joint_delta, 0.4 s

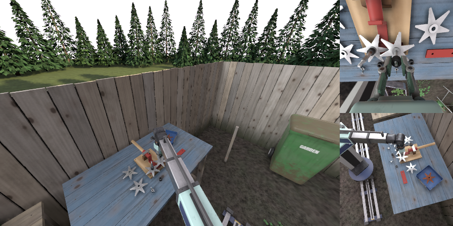R joints -36 93 126 125 0 -93 -25, 625 416 120, 0 0 -100, 87 -49 0, 23. Torso joints 663. Base. Camera 43 192 840, 85 21 -48, 24 -97 0

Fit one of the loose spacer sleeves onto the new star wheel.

R500493500500500508500479 B500500500
